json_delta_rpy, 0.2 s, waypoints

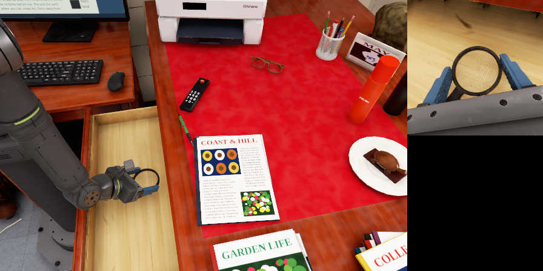R 411 -206 44, 62 42 -67, 56 -83 0, 83. Camera 508 -690 838, 12 61 -78, 98 -20 -1

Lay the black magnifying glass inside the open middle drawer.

{"arm": {"position": {"x": -0.5, "y": -0.8, "z": -17.0}, "rotation": {"roll": -0.1, "pitch": 0.1, "yaw": -0.2}, "grip": 0.66}}
